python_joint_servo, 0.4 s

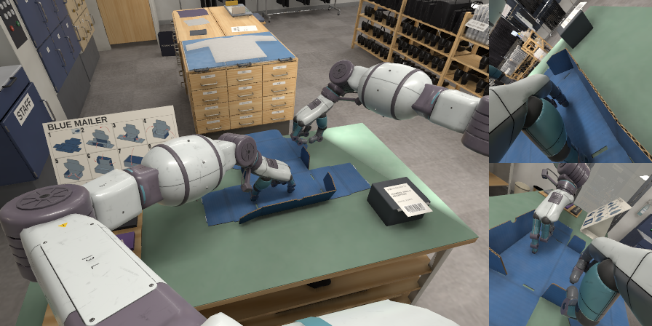R joints 98 24 -78 46 116 -76 -78, 881 -117 911, -4 6 -100, -6 100 6, 0, tips 25 41 129, 28 69 129, 9 54 89. L joints 97 39 -94 92 92 -40 -45, 748 41 842, 22 1 -98, -6 100 0, 69, tips 22 3 154, 23 -119 155, 9 -55 93. Torso joints 480. Base. Camera 89 253 1535, 76 -14 -64, -21 -98 -3
right.servo_j([1.704, 0.414, -1.355, 0.804, 2.022, -1.327, -1.361])
right.gripper.move(0.000)
right.move_thumb(0.025, 0.041, 0.129)
right.move_index(0.028, 0.069, 0.129)
right.move_middle(0.009, 0.054, 0.089)
left.servo_j([1.688, 0.680, -1.638, 1.599, 1.610, -0.692, -0.784])
left.gripper.move(0.069)
left.move_thumb(0.022, 0.003, 0.154)
left.move_index(0.023, -0.119, 0.155)
left.move_middle(0.009, -0.055, 0.093)
torso.move(0.480)
base.move(0.000, 0.000, 0.000)

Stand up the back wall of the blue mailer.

right.servo_j([1.719, 0.368, -1.378, 0.736, 1.987, -1.332, -1.362])
right.gripper.move(0.013)
right.move_thumb(0.024, 0.034, 0.133)
right.move_index(0.026, 0.081, 0.136)
right.move_middle(0.009, 0.054, 0.092)
left.servo_j([1.652, 0.667, -1.632, 1.553, 1.639, -0.694, -0.836])
left.gripper.move(0.067)
left.move_thumb(0.024, 0.001, 0.154)
